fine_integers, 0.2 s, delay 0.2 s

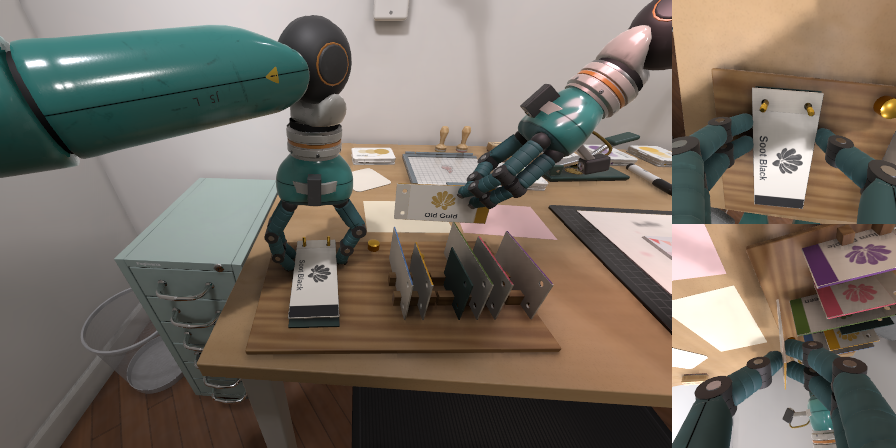R 530 -193 104, 2 63 -78, -98 16 10, 0, tips 0 -8 145, 12 7 147, -12 8 147. L 493 22 25, -4 3 -100, 3 -100 -3, 55, tips 0 37 145, 12 -36 147, -12 -36 147. Base. Head -1 35. Camera 195 -1 286, 82 -1 -57, -2 -100 0
52971,-19339,10410,-16530,20125,6951,0,0,-848,14530,1152,675,14692,-1151,755,14667,49314,2184,2531,-31080,-525,595,5547,0,3673,14523,1151,-3566,14654,-1152,-3602,14687,0,0,0,-174,6095

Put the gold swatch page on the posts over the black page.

51036,-15917,13713,-8839,23463,8125,0,0,-414,14361,1151,301,14557,-1151,431,14548,49215,1805,5580,-31961,-1080,137,6522,0,4180,14512,1152,-4039,14651,-1151,-4079,14685,-22,-19,1,-180,6089
